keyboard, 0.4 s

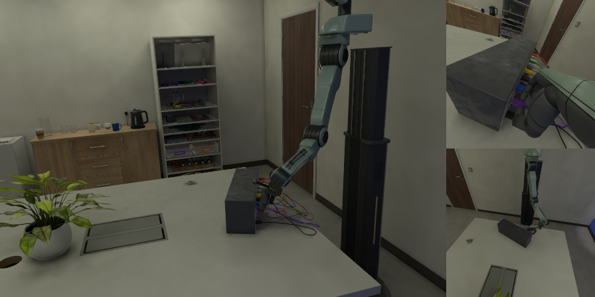R 143 709 1494, -32 94 8, 15 -3 99, 5, tips 22 38 128, 24 69 131, 8 55 75, -13 52 67. Base. Camera 1574, -1 26 97, 100 5 0

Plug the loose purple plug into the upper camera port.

> a6 e1 x5 thumb 1 5 -3 index 1 -5 -3
